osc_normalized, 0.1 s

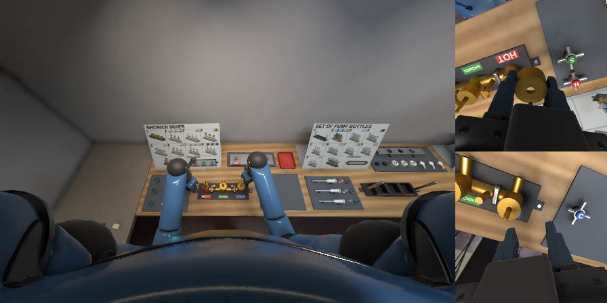R 393 -115 147, 0 0 -100, 50 -87 0, 40. L 363 187 149, 1 -1 -100, 50 87 0, 40. Base. Head 0 57. Camera 100 0 890, 54 0 -84, 0 -100 0

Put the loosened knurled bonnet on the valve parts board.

[0.000, 0.000, 0.000, 0.000, 0.000, 0.000, 0.15, -0.055, 0.106, -0.070, 0.000, 0.000, 0.000, 0.58, 0.000, 0.000, 0.000, 0.000, 0.000]
